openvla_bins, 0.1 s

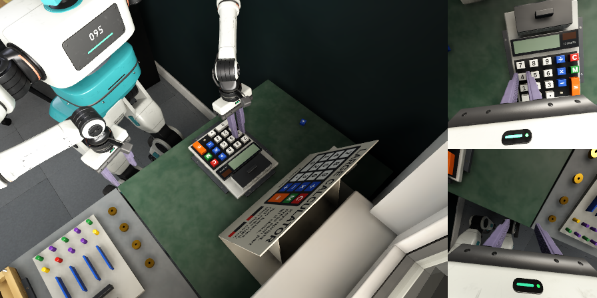R -311 72 928, 4 52 85, -52 74 -43, 70. L 51 -61 1050, 16 64 75, -75 57 -32, 21. Base. Camera 905, -3 -52 -85

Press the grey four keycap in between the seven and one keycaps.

128 128 128 128 128 128 139 128 128 128 128 128 128 72 128 128 128
